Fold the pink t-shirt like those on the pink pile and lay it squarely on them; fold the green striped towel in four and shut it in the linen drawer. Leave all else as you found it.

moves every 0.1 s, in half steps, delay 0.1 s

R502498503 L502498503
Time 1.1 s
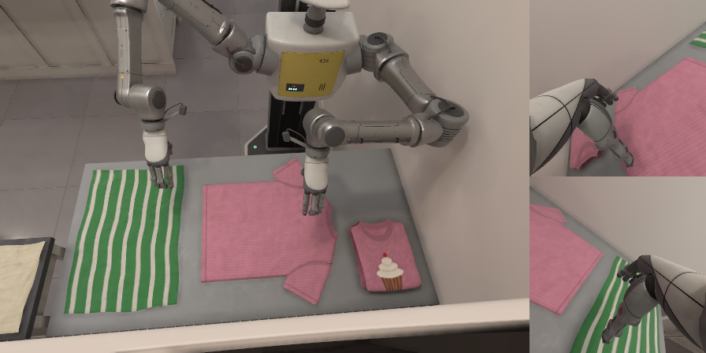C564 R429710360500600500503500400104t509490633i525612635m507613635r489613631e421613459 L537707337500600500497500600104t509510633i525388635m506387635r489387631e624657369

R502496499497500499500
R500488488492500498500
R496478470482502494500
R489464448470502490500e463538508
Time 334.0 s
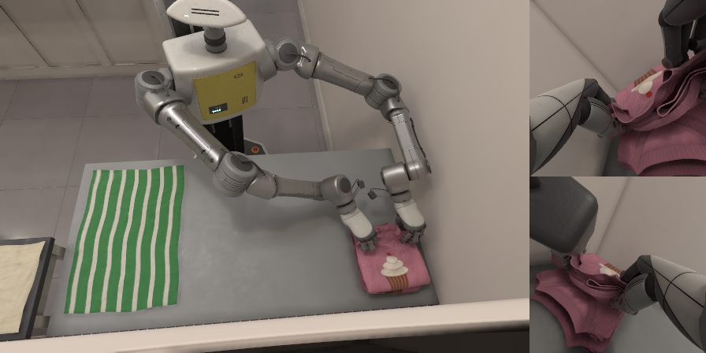C564 R594747309534590471536459416004t517541635i525562636m506561636r489555631e482684343 L628747313521591465467540585002t516462636i527445636m510442638r489448631e614702439

Rt502517494 Lt506457480
Rt502517494 Lt506457479
R497498499t502517494 Lt506457479
Rt502517494 Lt506457479
Rt502517494 Lt506457479
Rt502517494 Lt506457479
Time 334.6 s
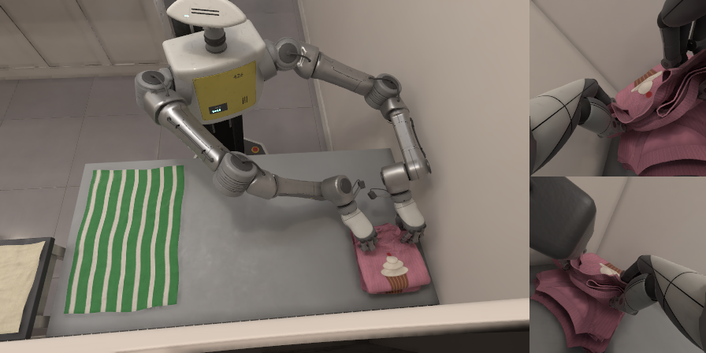C564 R594747309533590471536460416004t517541635i525562636m506561636r489555631e482684343 L628747313521591465467540585002t516462636i527445636m510442638r489448631e614702439

Rt502517494 Lt506457479
Rt502517494 Lt506457480
Rt502517494 Lt506457480
Rt502517494 Lt506457479
Rt502517494 Lt506457479
Rt502517494 Lt506457479
Rt502517494 Lt506457479
Rt502517494 Lt506457479
Rt502517494 Lt506457479
Rt502517494 Lt506457480
Rt502517494 Lt506457480
Rt502517494 Lt506457479
Rt502517494 Lt506457479
Rt502517494 Lt506457479
Rt502517494 Lt506457479
Rt502517494 Lt506457479
Rt502517494 Lt506457480
Rt502517494 Lt506457480
Rt502517494 Lt506457479
Rt502517494 Lt506457479
Rt502517494 Lt506457479
Rt502517494 Lt506457479
Rt502517494 Lt506457479
Rt502517494 Lt506457480
Rt502517494 Lt506457480
Rt502517494 Lt506457479
Rt502517494 Lt506457479
Rt502517494 Lt506457479
Rt502517494 Lt506457479
Rt502517494 Lt506457479
Rt502517494 Lt506457480
Rt502517494 Lt506457480
Rt502517494 Lt506457479
Rt502517494 Lt506457479
Rt502517494 Lt506457479
Rt502517494 Lt506457479
Rt502517494 Lt506457479
Rt502517494 Lt506457480
Rt502517494 Lt506457480
Rt502517494 Lt506457479
R497502499t502517494 L496502498t506457479
R497506499t502517494 L497506495t506457479
R497508499t502517494 L497508495t506457479
R496506500t502517494 L499508498t506458480i493522489m495516491
R497504502t501512496i499492497m500496498r500502500 L498504501t504468487i495514494m496511494r500497500
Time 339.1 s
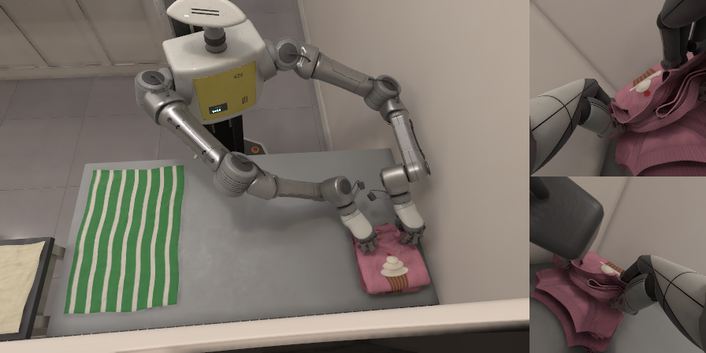C564 R594748309533590471536460416004t517541635i525562636m506561636r489555631e482685343 L628748312521591465467540585002t516462636i527445636m510442638r489448631e613703438

R496500505t500504498i499496498m500498498r500505500 L496500505t502481495i497506497m497507496
R495498508t499496499i500503499m500503499r500509500 L495498508t501495498i499497499m498499497r500493500
R494498509503500501500t500499499i500500499m500500499r500505500 L496500509503500501500t501493498i499500499m499502497r500497500
R494498509504500502500t500497500i500502500m500503500r500506500 L495500508505500501500t501495498i499498498m499500497r500495500
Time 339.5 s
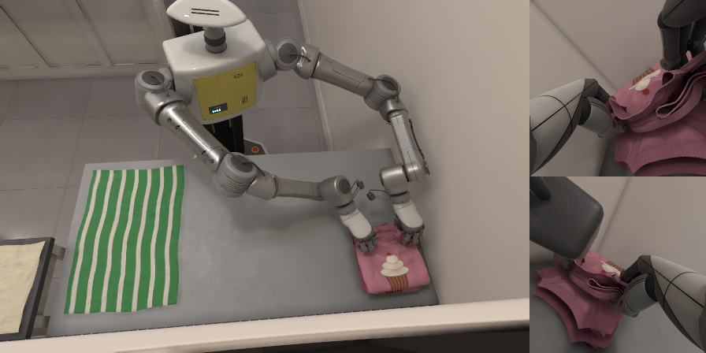C564 R594749310533590472536460416009t516538634i525564635m506563635r489562631e482686343 L628749313521591465467540585006t516462636i525440636m507440637r489443631e614703439

R494498509504500502500t500498500i500502500m500503500 L494498509t501494498i499501499m499502498r500498500
R494498509505500501500t499494500i499506500m500507500r500506500 L494496509504498502500t501497498i499497498m499498498r500495500
R494498509505500501500t500497500i499503500m501503500r500502500 L494496509505500501500t501497498i500500499m500500498r500497500
R494496509507500503500t499496500i500504500m500505500r500504500 L494496509507500503500t500500498i500496498m500497498r500495500
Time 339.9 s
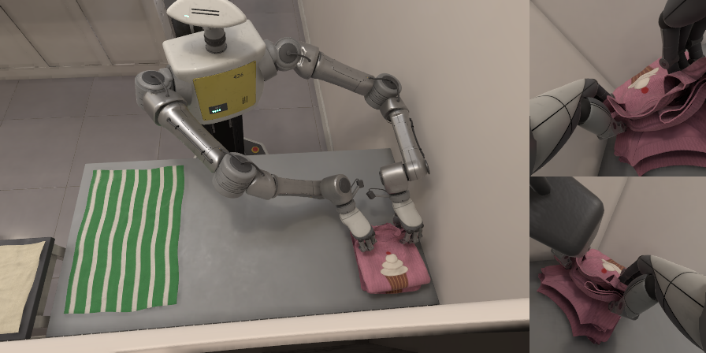C564 R593749311532591475537463415019t516533634i525568635m506568635r489567631e482685343 L627749314520593468466537587007t517461635i525437635m506437635r489439631e614702439

R494496509508500505500t500499500m500502500 L494496509507500503500
R495494510507500503500t499496500i500505500m500504500r500506500 L496494509507500503500t499505499i499494500m500494500r500494500
R495496510505500501500t500498500i500501500m500501500r500502500e502494503 L495494510505500501500t499506499i500495500m500495500
R494496509505500501500t499496500i500504500m500503500r500505500e507494503 L495496510505500501500t499509500i500494501m500493500r500494500
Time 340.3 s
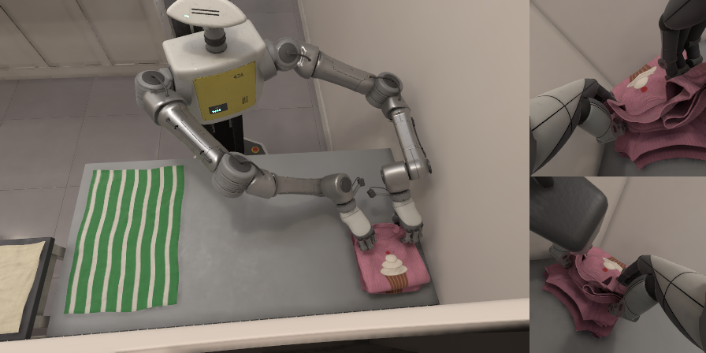C564 R593749313530593479538468413026t515530634i525572635m507572635r489572631e481683342 L626749316518594473466532588016t516464633i524432634m506432634r489433631e614700439

R493496507t500498500i500501500m500501500r500502500 L494496509505500501500t499506501m500496501r500495500
R494496509504500502500t499495500i500504500m500504500r500505500 L494496509505500501500t499507501i500495501m500495501r500493500
R494496509504500502500t500499500i500501500m500501500r500501500 L494496509505500501500
R495496510505500501500t499496500i500504500m500504500r500504500 L494496509504500502500t499506501i500494501m500494501r500493500
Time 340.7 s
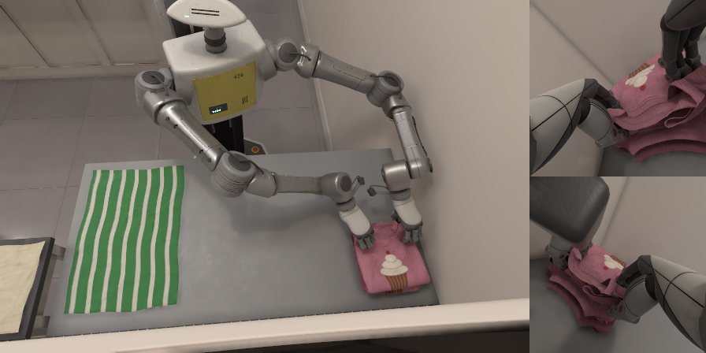C564 R592748315529594482538471412033t515526634i525575635m507575635r489576631e481682342 L626748318517596476465528589031t515473634i525426635m506426635r488425631e615699440

R495496510505500501500t500499500i500501500m500501500r500501500 L494494509504500502500t500502500i500498500m500498500r500498500
R495494510t499496500i500504500m500504500r500504500 L495494510t499504500i500496500m500496500r500496500
R494492509t499493500i500507500m500506500r500506500 L495492510t499506500i500494500m500494500r500494500
R494494506t498490500i500510500m500509500r500509500 Lt498509500i500490500m500490500r500491500
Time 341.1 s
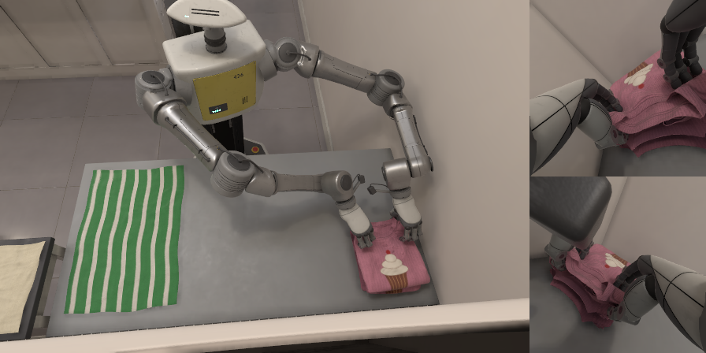C564 R591748317528595484538474411040t514523634i525579635m507579636r489580631e481681342 L625748320516596478465526590040t514477634i525421635m506421635r488420631e615698440

Rt498489500i500511500m500511500r500510500 Lt498511500i500489500m500489500r500490500
Rt498489500i500510500m500511500r500511500 Lt498511500i500489500m500489500r500489500
Rt498489500i500510500m500511500r500511500 Lt498511500i500489500m500489500r500489500
Ri500508500m500508500r500508500 Lt499508500r500492500
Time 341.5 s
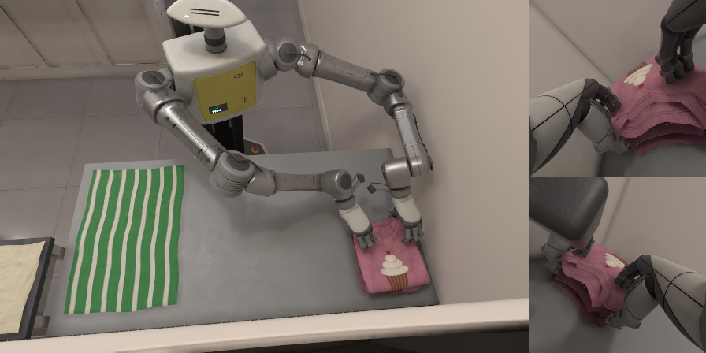C564 R591748317528595484538474411067t512510634i525592636m507592636r489593631e481680341 L625748320516596478465526590067t512490634i525407635m506407635r488407631e615698441

hold
Rr500502500
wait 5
R495494508 L495494508
R491488512 L492490514
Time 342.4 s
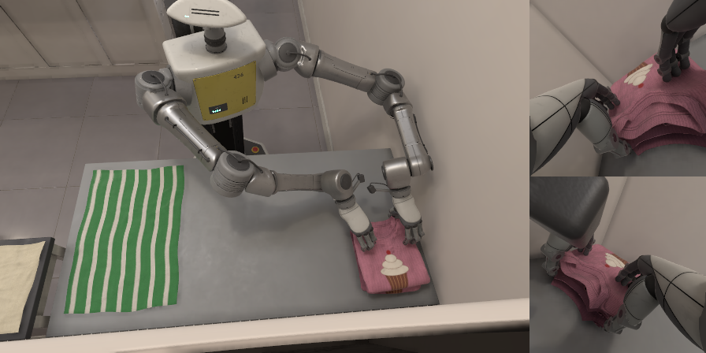C564 R591748317528595484538474411079t511504634i525599636m507598636r489599631e481680341 L625748320516596478465526590078t511497634i525402635m506402635r488401631e615698441

R490484518 L491486520
R488480519 L489484521
R489478521 L490480522
R487474522e500478500 L489476523e502494508
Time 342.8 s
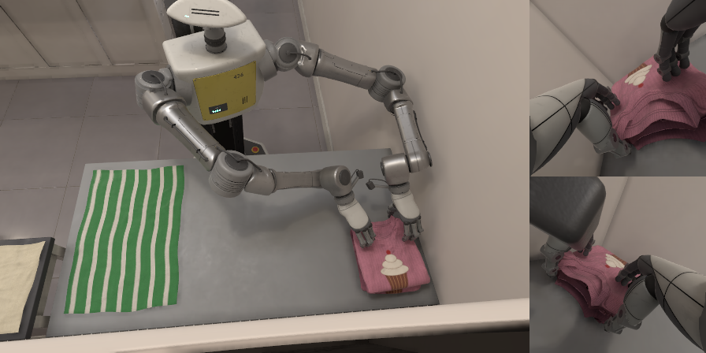C564 R589745320528595484538474411079t511504634i525599636m507598636r489599631e479678340 L624746323516596478465526590078t511497634i525402635m506402635r488401631e616696444

R487470522 L487472524
R486466520 L489468523
R484464517 L489464521
R482462513501500502500 L489462516
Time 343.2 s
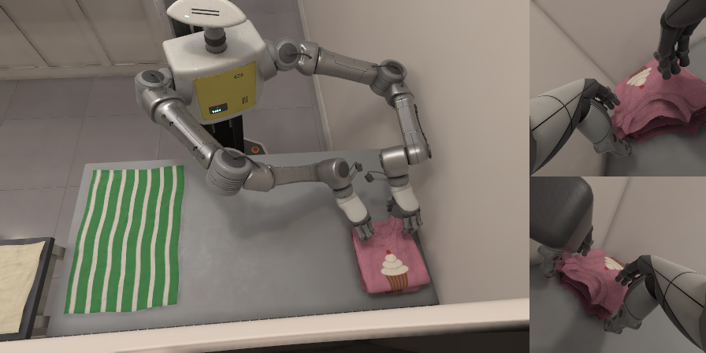C564 R588740324528595484538474411079t511504634i525599636m507598636r489599631e478673339 L622741328516596478465526590078t511497634i525402635m506402635r488401631e617694448

R483462510503502501500 L488460512503500501500
R484460508504502502500 L487458510504502502500
R484458508504502502500e496468500 L490458511503502505500
R484458508504504502500 L492456510504502507500
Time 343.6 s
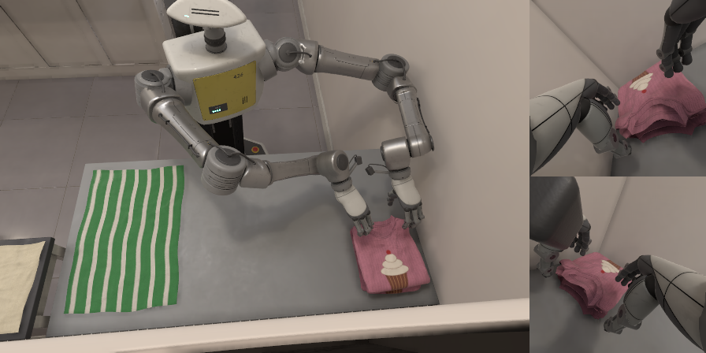C564 R585732326527595485538475411079t511504634i525599636m507598636r489599631e476668338 L620733331515597479465525590078t511497634i525402635m506402635r488401631e618689450

R484458508505504501500 L491456508506502506500
R483460506507504503500 L490458506506502506500
R482462501507504503500 L491460505506504506500
R485464502507504503500 L492460502504504507500
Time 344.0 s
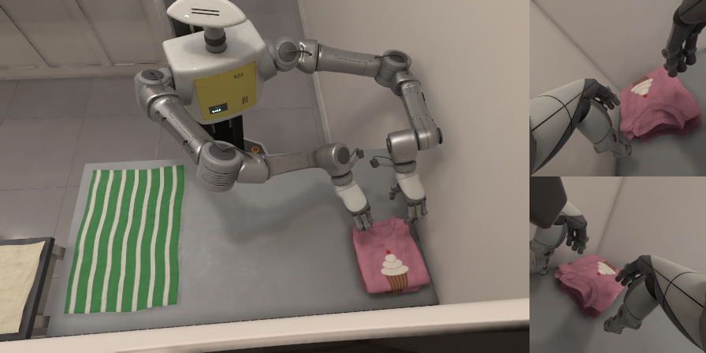C564 R582724327526596488536479409079t511504634i525599636m507598636r489599631e473661337 L618725332511598482465520592078t511497634i525402635m506402635r488401631e618685450

R488468503507502503500 L495464503503502505500
R488468503505502501500e498476504 L494468501503502505500
R488474500504504502500e498482504 L494474501505502504500
R489478502504504502500e500486504 L494478501505502504500
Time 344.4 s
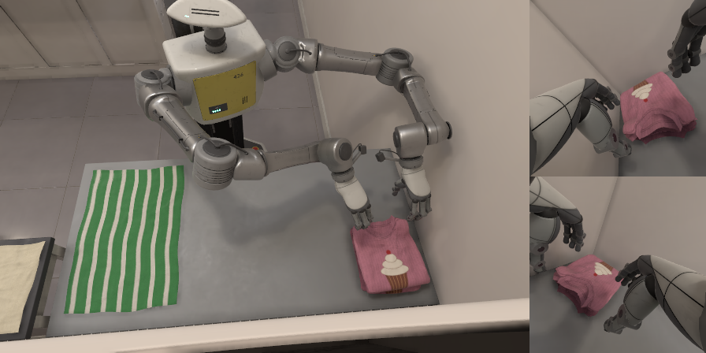C564 R579718328524597492534484407079t511504634i525599636m507598636r489599631e471657337 L618718333506599485467516593078t511497634i525402635m506402635r488401631e618682450

R494488501 L496486500
hold
hold
hold
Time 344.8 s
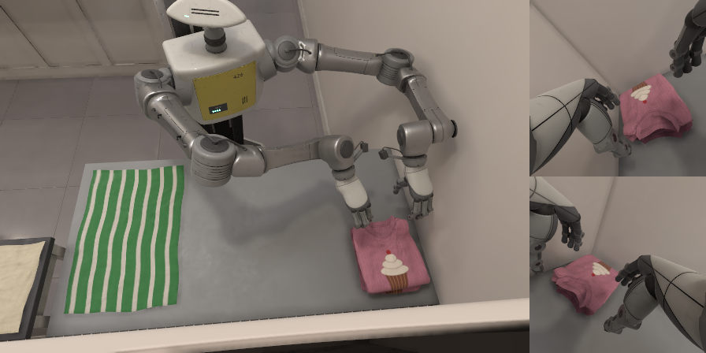C564 R578716328522597493533486407079t511504634i525599636m507598636r489599631e471654337 L617715333504599487467514593078t511497634i525402635m506402635r488401631e618681448

L497496502
hold
R493496500t500498500 L494496501
R484496496t500503500i500498500m500498500 L489498502
R474498492t500499500i500499500m500499500r500499500 L483498499
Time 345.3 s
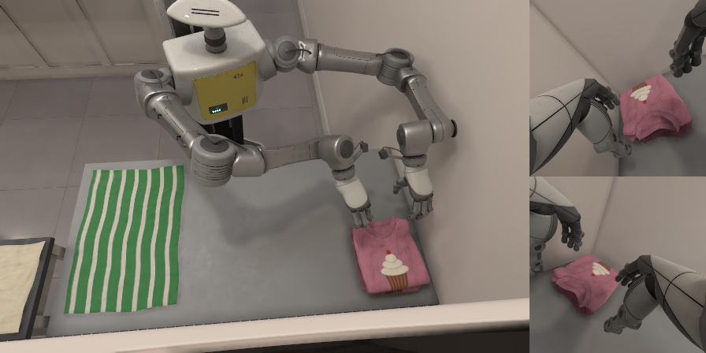C564 R578715328522597493533486407080t511503634i525599636m507598636r489599631e471654337 L617715333504599487467514593078t511497634i525402635m506402635r488401631e618681448

R465498489501498502500t499500500 L477496497
R457498487t500505500i500496500m500498500 L472496496501498502500t500499500i500501500r500501500
R449496482t500501500i500499500m500500499 L468496498t500495500i500503500m500502500
R441498480501500502500i500499500m500499500r500499500e455494476 L461496498t500499500i500501500m500501500r500502500
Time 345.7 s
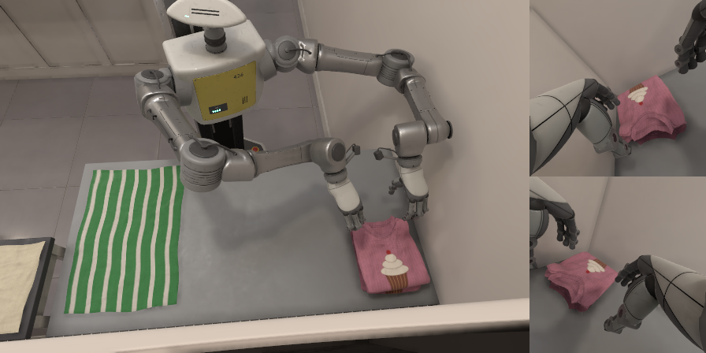C564 R571715325522597494534486407074t511506634i525595636m507596636r489598631e465653333 L612715332504599487466513593078t511496634i525402635m506402635r488401631e618681447

R434498477502498503500t500499499i500501500e449486477 L456496497501500502500t500499500i500502500m500501500
R429496475500498504500t500501499r500498500e443488476 L453496496501498502500t500494500i500504500m500503500r500502500
R422496472500498504500t500503500i500497500m500498500e438494475 L450496495502498503500t500499500i500501500m500501500
R418498470501498506500t500501500i500499500e429492475 L447496495t500495500i500503500m500502500r500502500
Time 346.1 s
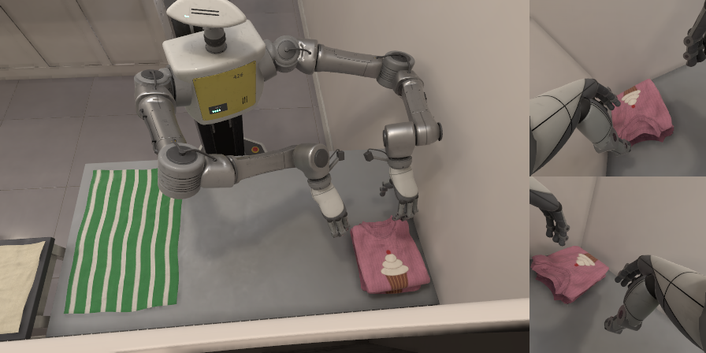C564 R558715320520598494535487407074t511506634i525596636m507596636r489597631e454651328 L604715331503599488465512593070t512491634i525406635m506404635r488403631e617681444

R413498469t500501500r500499500 L445496494501498502500t500502500i500499500
R411496470503500505500t500501500i500499500r500498500 L442496493501498502500t500500499i500501500r500502500
R410496468503498505500t500506500i500497500m500498500 L440496494502498503500t500501500i500499500m500501500
R409496466t500501500i500499500e416490488 L440496494502498503500t500499500i500501500r500502500
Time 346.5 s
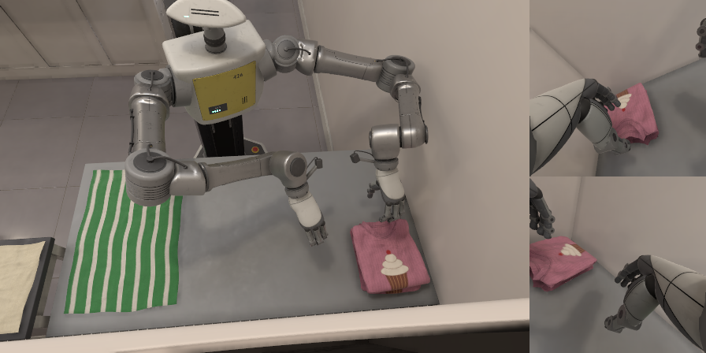C564 R540715314517598496536490407070t512507634i525594636m507595635r489595631e437649323 L593715330501599489464511593069t512491634i525407635m506405635r488405631e616681439

R408498467500498504500t500503500i500499500r500498500 L440498494502498503500m500502500
R408496467501498506500t500507500i500496500m500497500r500497500 L440496494m501500500r500502500
R410498468501498506500t500501500i500499500m500499500r500498500 L440496494502498503500t500495500i500503500m500501500r500501500
R413498469t500505500i500497500m500497500r500498500 L443496495t500499500i500501500m500501500r500501500
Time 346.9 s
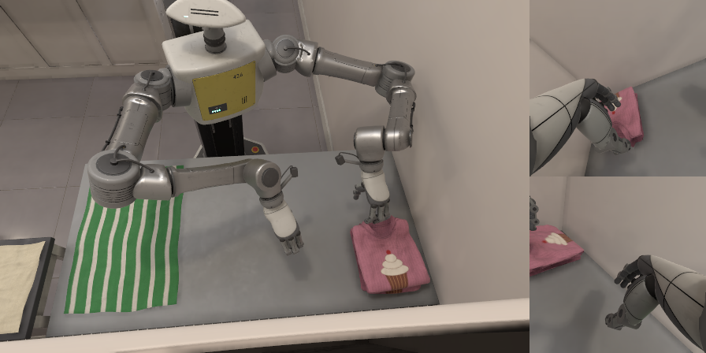C564 R522714307514599496538491408061t512513634i525590636m507592635r489593631e419648321 L581715328499599490463509592067t512491634i525407635m507406635r488407631e615681433

R416498469500500504500t500497500i500501500m500499500e424496506 L445496494502498503500t500497500i500502500m500502500r500501500
R420496472500498504500t500498500i500499500m500499500r500498500e429492510 L449498496t500493500i500505500m500504500r500502500
R426496475500498504500e435494512 L453496496501498502500t500499500i500501500m500502500
R433498478502498503500t500500499m500499500e442500512 L457496495501498502500t500497500i500502500m500502500
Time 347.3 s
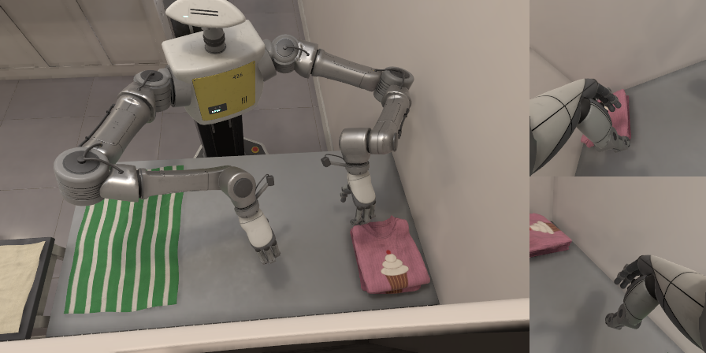C564 R505714300512599497539492408062t512512634i525590636m507590635r489591631e403647322 L571714327497600491461507592058t513485634i524412635m507409635r489409631e612681426

R438498479502500503500t500501500 L460498496t500503500i500499500r500501500
R446498481502500503500t500503500i500499500r500499500 L466498497501500502500m500501500
R455498483t500500501 L471496499501500502500
R462498488499498503500 L477498500
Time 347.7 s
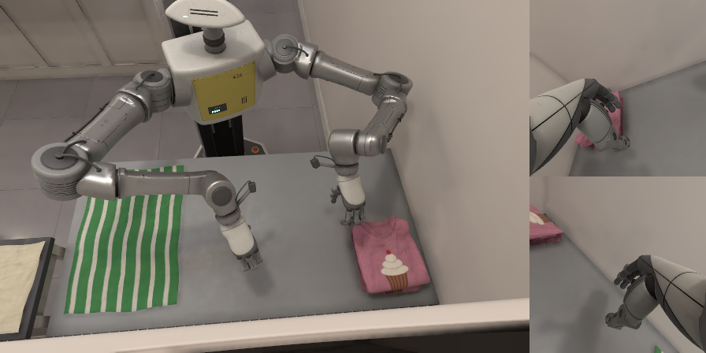C564 R493714296510600498540494408060t513514634i525589636m507589636r489590631e391647325 L563714326496600492460506592060t512487634i524411635m507411635r489410631e610681420

R471498492t500499500 L481498500
R482496497 L488498500
R492496498 L494498501
R498498501
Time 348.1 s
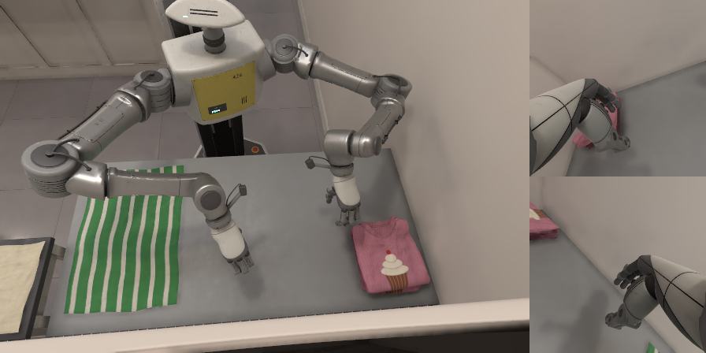C564 R488714294509600498541494409060t512513634i525589636m507589636r489590631e385647327 L560714326496600492460506591060t512487634i524411635m507411635r489410631e609681418

hold
hold
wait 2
R502498503 L501500502
hold
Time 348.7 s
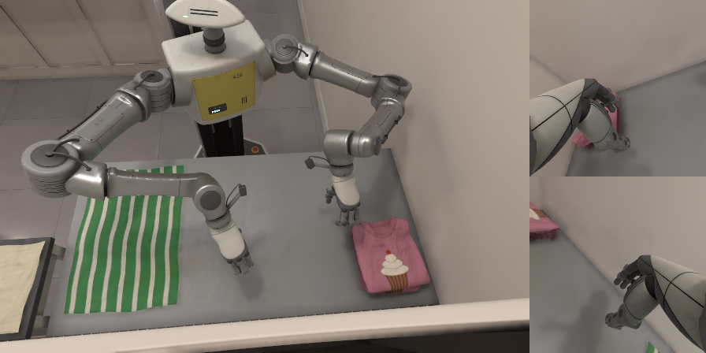C564 R488714294509600498541494409060t512513634i525589636m507589636r489590631e385647327 L560714326496600492460506592060t512487634i524411635m507411635r489410631e609681418

hold
hold
hold
B499498498
B495491493
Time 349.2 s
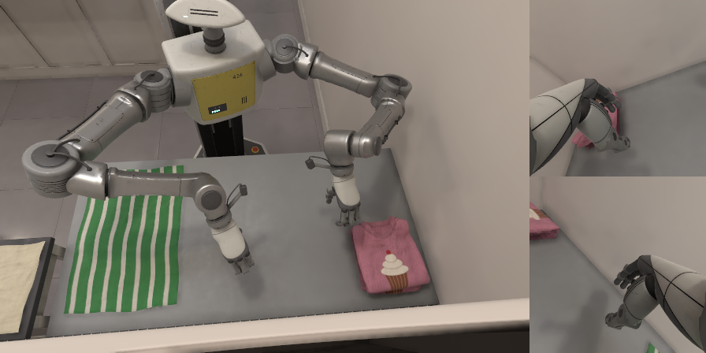C564 R488714294509600498540494409060t512513634i525589636m507589636r489590631e385647327 L560714326496600492460506592060t512487634i524411635m507411635r489410631e609681418

B490480486
B484469478
L487492501 B479459471
B474451464
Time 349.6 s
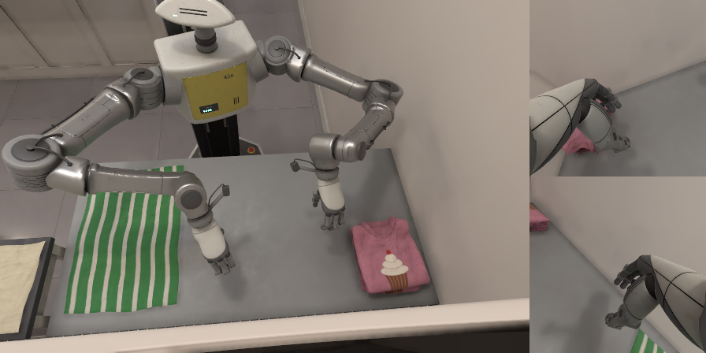C564 R471714294508600497536495407060t512513634i525589636m507589636r489590631e373647330 L544714322495600492464505593060t512487634i524411635m507411635r489410631e599681413

B470445460
B468442456
B467440455
B467439454
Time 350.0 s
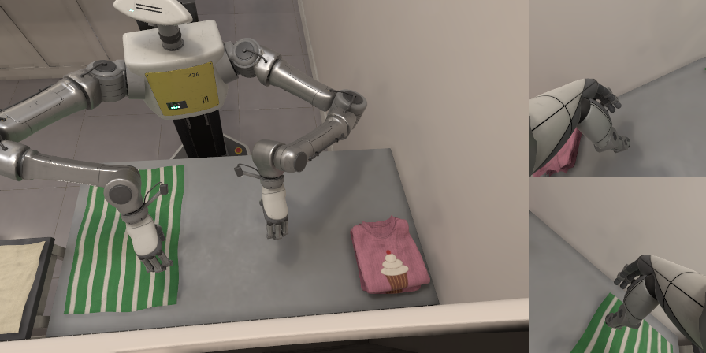C564 R426714296508600496525495403060t512513634i525589636m507589636r489590631e335647343 L502714315495600493475506597060t512487634i524411635m507411635r489410631e570681400

B467441456
B469445459
B473450463
B478457468
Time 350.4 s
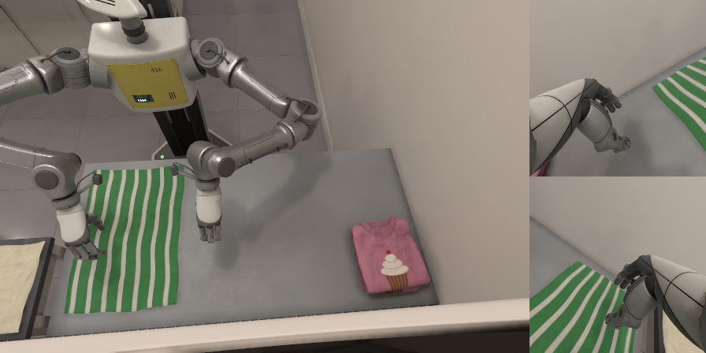C564 R380714304508600495513494401060t512513634i525589636m507589636r489590631e295647362 L457714314494600494487506599060t512487634i524411635m507411635r489410631e534681390

B482466475
B488477483
B494488491
hold
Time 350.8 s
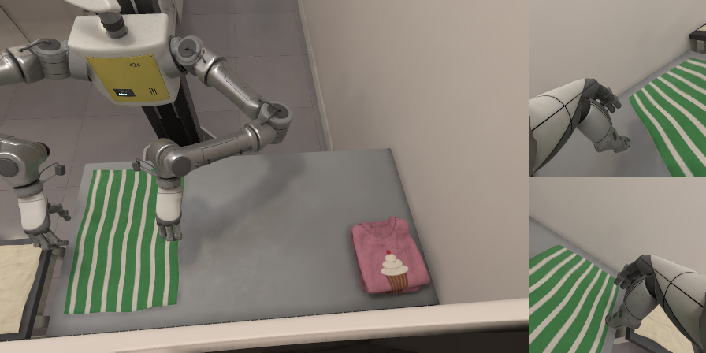C564 R356714311508600495507494400060t512513634i525589636m507589636r489590631e272647376 L433714316494600494494506600060t512487634i524411635m507411635r489410631e513681386

hold
hold
hold
R497498502 L497496502
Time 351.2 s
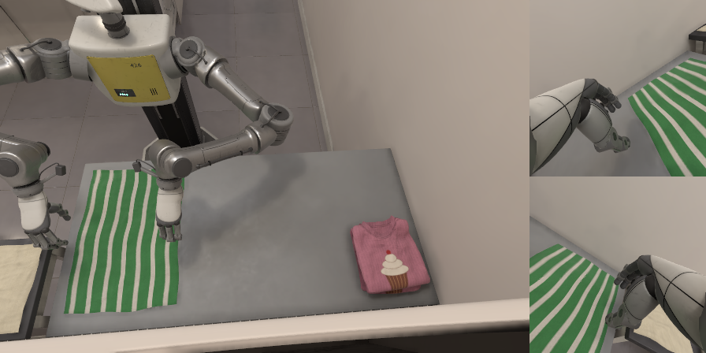C564 R356714310507600495507495400060t512513634i525589636m507589636r489590631e270647377 L434714315493600494494505600060t512487634i524411635m507411635r489410631e511681385

R497500488t500501500m500499500r500499500 L498502489t500499500i500501500m500501500r500501500
R498506473i500499500 L498508473
R496510463t500505500i500498500m500499500 L496512463502498499500t500496500i500502500m500501500r500501500
R495514456501500502500t500501500i500499500m500499500r500499500 L493512458t500499500m500501500r500501500
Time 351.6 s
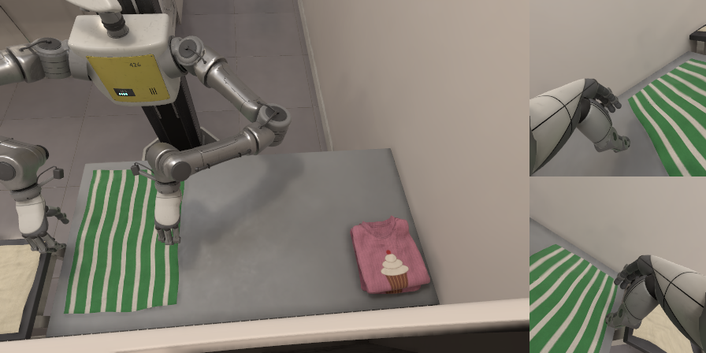C564 R356715307507600495507495400059t512513634i525588636m507589636r489589631e271648376 L434715312494600494494505600059t512487634i524412635m507411635r489411631e510682384

R492516453 L492514456r500501500
R493518450t500499500i500499500m500498500r500499500 L492518453500498500500m500502500r500502500
R494520448500500500500e523518477 L494522452m500501500
R494524448t500501500r500499500e528514476 L493526450500498500500t500499500i500501500m500501500
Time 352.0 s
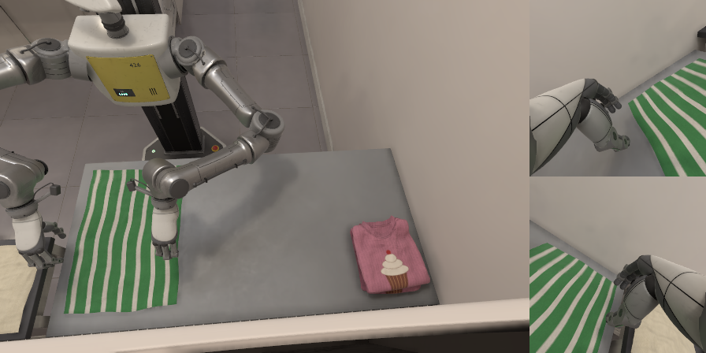C564 R354719297507600496507496400056t513515634i525587636m507587636r489588631e274651372 L432719302494600496492504600056t513486634i524413635m507413636r489412631e505683380

R493528446501500502500t500505500i500498500m500499500r500499500e527522474 L494530448t500496500i500503500m500501500
R493532446t500501500m500499500r500498500e528528473 L494532448499498498500t500499500i500501500r500501500
R494536448t500503500i500498500m500498500e530530472 L493536450t500497500i500502500m500502500
R493538450t500499500i500499500m500499500 L494538452500498500500t500499500i500501500r500502500
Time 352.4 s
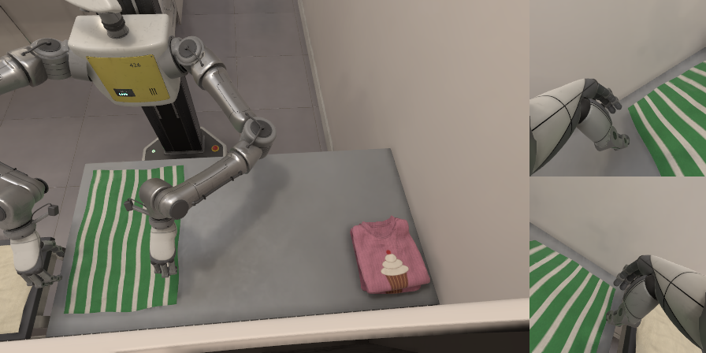C564 R353725285506600498507497400052t513517634i525585636m506586636r489587631e279654368 L431726291495600496492503600053t513483634i524415635m506414636r489413631e499687376

R494540452r500499500 L495538454
R496540455t500501500i500499500m500499500r500499500 L495540456
R496542458500502500500t500501500 L495542461499500498500m500501500
R498542462r500499500 L497542464r500501500
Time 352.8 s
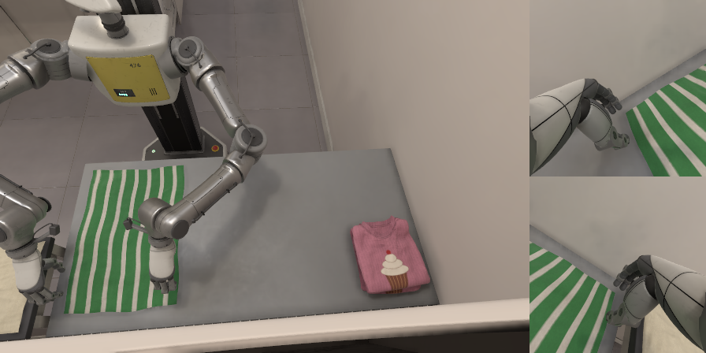C564 R352734275506600498507497400051t513517634i525584636m506585636r489585631e284660363 L430734281495600497491502600051t513482634i524416635m506415636r489415631e492690372

R498542466m500499500 L498542466i500501500
R498540471498500501500r500499500 L498542471t500499500m500501500r500501500
R499540475t500501500i500499500e529534482 L499540475
R498540478r500499500e525530487 L497540480r500501500
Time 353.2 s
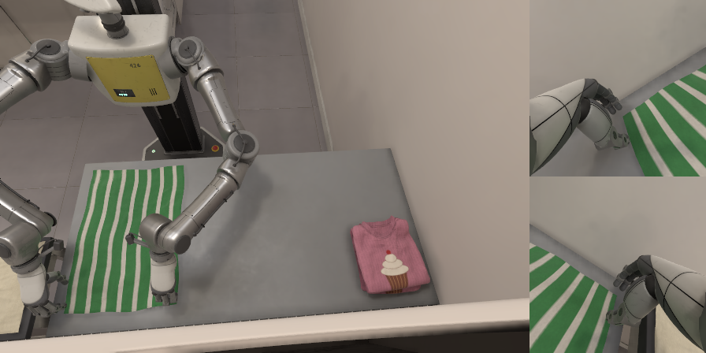C564 R351743268505600498506498400050t513518634i525584636m506584636r489585632e289667360 L429743274495600497491502600050t513482634i524416635m506416636r489416631e486694369

R499540482e525530487 L500540484i500501500
R498540485 L499538487
R500536488 L500534488
R499530491 L499528491
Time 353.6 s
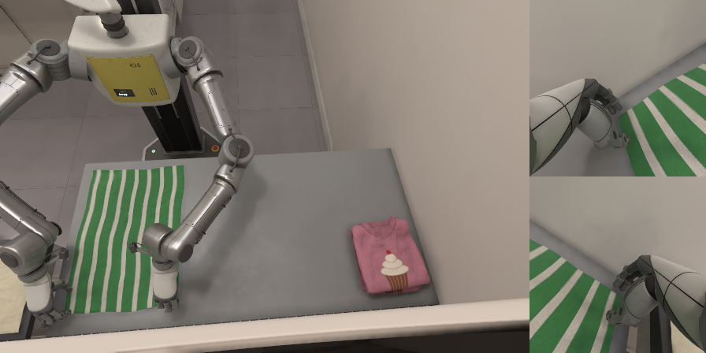C564 R351752263505600498506498400049t513518634i525583636m506583636r489584632e293673357 L429751270495600497491503600049t513482634i524417635m506417636r489416631e482698368

R501518497 L500516496
hold
hold
hold
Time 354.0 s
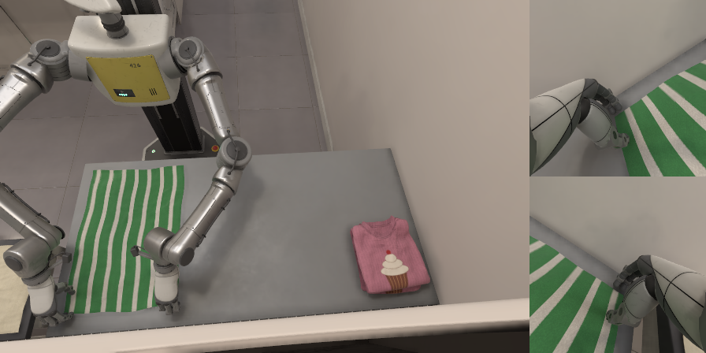C564 R351755262505600498506498400049t513518634i525583636m506583636r489584632e294676357 L429755269495600497491503600049t513482634i524417635m506417636r489416631e480700368

R499500503 L499500503
R500504504 L501504502
R501506506 L501506502
R500506507 L499506503
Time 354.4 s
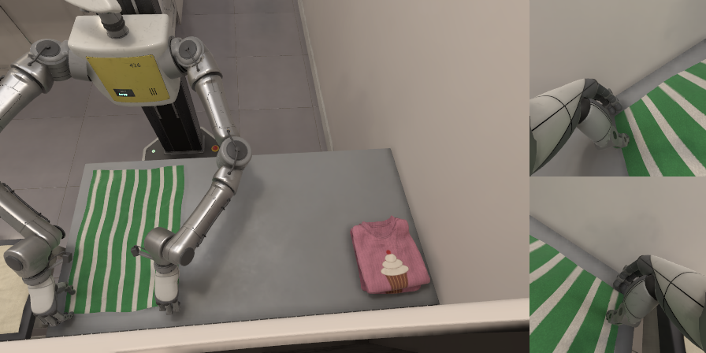C564 R351756262505600498506497400049t513518634i525583636m506583636r489584632e294676357 L429756269495600497491503600049t513482634i524417635m506417636r489416631e480700368

R500506507 L499508503
R500508507 L500508504
R500506504 L500506504
R500504504 L499504503
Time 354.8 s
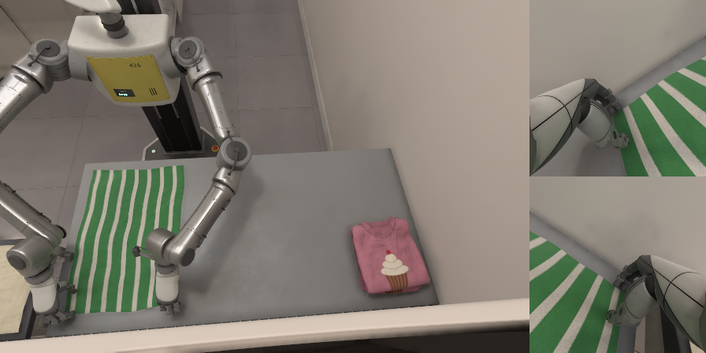C564 R351758263505600498506497400049t513518634i525583636m506583636r489584632e294678357 L429758269495600497491503600049t513482634i524417635m506417636r489416631e480701368

hold
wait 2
R499500503 L501502502
R500502504t500501500i500498500m500498500r500498500 L500502504t500498500i500502500m500502500r500502500
Rt500504500i500497500r500495500 L501502506t500497500m500501500r500505500
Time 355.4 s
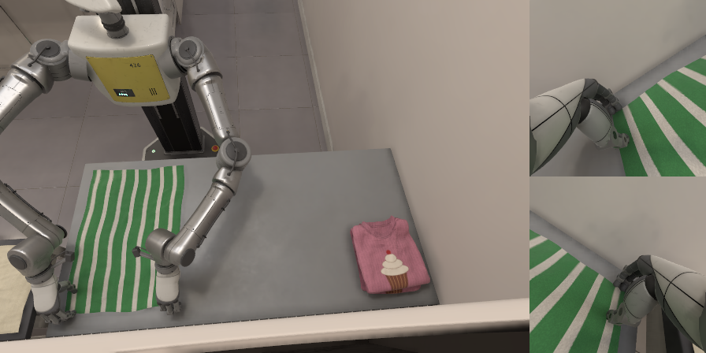C564 R351758264505600498506497400048t513519634i525583636m506583636r489584632e294678357 L429758269495600497491503600049t513482634i524417635m506417636r489416631e480701368

R500502507t501513498i500492499m500496499r500493500 L500502507t501490498i500505499m500503499r500506500
R501502509t502524495i499486497m500493498 L501502509t500498500i501502500m500503500r500502500
R499502510t503532490i499482495m500489497r500495500 L499502510t500495500i500503500m500502500r500502500
R499500510t502524492i499486496m500490498r500495500 L501500509t501484497i499509499m500505499r500503500e496514500
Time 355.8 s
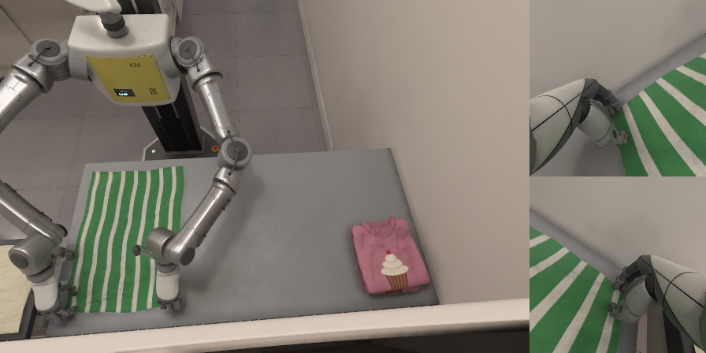C564 R351759265505600498506498400021t516536631i524571634m506577634r489577632e293678357 L429758270495600497491503600038t514475633i525421635m506420635r489422631e481702368

R499498510t500511496i500492498m500492499r500494500 L501502509t503471491i498518496m500510497r500505500e497514502
R501498509t498499502i500498501m500496500r500494500 L499500510t503469489i499519495m500512497r500505500
R501496509t496479508i501510504m500504503r500499500 L499498510t501479492i499514496m500510498r500506500
R499496510t496482507i501509503m500504502r499500500 L499496510t499492497m500507499r500506500
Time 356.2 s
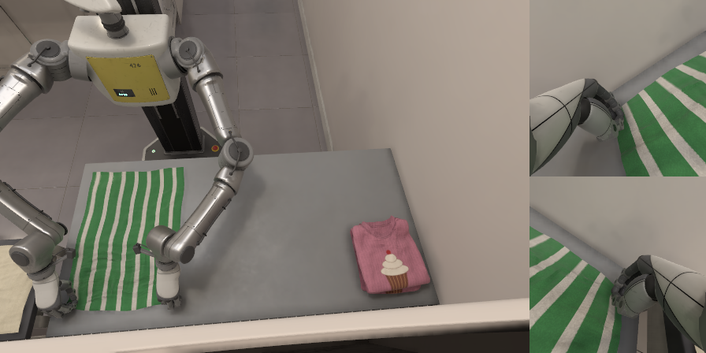C564 R351759266505600498506497400000t519549628i524563632m506568633r489570632e292678358 L429759272495600497491503600000t520448626i524438632m506431632r489427631e482703369

R499498510i501505503m500502502r500499500 L501496509t496521508i501492503m500495503r500501500
R499500510t499498501i500502501m500501501r500498500 L501498509t496520508i501494503m500497503r500501500
R499500510t500507499i500497499m500498500r500497500 L501498509t497512505i501495502m500497502r500503500
R499500510t502518495i499491497m500495498r500497500 L499498510t500493498i500504499m500503499r500505500
